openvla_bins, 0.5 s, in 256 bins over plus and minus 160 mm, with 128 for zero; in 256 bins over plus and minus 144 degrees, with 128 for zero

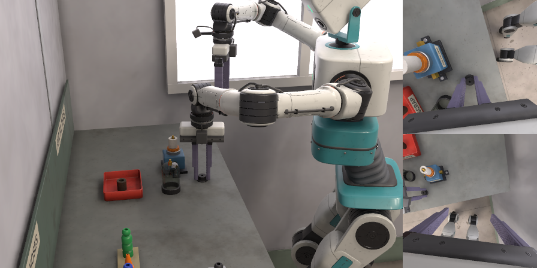R 70 -142 1727, 1 92 39, 20 -39 90, 128. L 3 124 1570, 0 92 39, 100 1 -3, 25. Camera 748, -1 -92 -39

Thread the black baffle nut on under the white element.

128 128 128 128 128 128 255 126 109 121 128 125 127 0
